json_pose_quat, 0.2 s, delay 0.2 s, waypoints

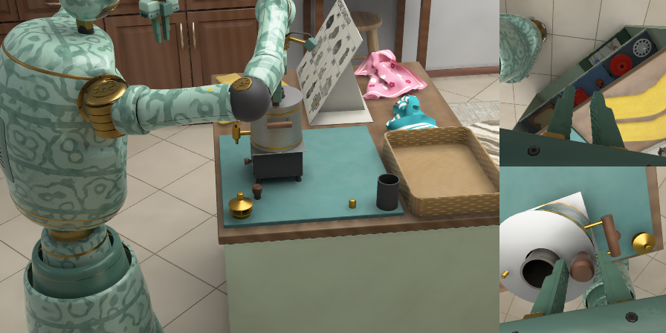R 518 -215 268, 0 1 -100, -43 -91 -1, 34. L 402 330 257, -1 0 -100, 95 32 -1, 19. Base. Camera -177 -1683 1024, 33 79 -51, 91 -41 -4
{"right": {"position": [0.518, -0.215, 0.268], "rotation": [0.008, -0.976, 0.218, 0.000], "gripper": 0.034}, "left": {"position": [0.402, 0.330, 0.257], "rotation": [0.003, -0.585, -0.811, 0.002], "gripper": 0.019}, "base": [0.000, 0.000, 0.000]}

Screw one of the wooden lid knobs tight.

{"right": {"position": [0.518, -0.215, 0.269], "rotation": [0.006, -0.982, -0.190, -0.002], "gripper": 0.000}, "left": {"position": [0.402, 0.329, 0.257]}}
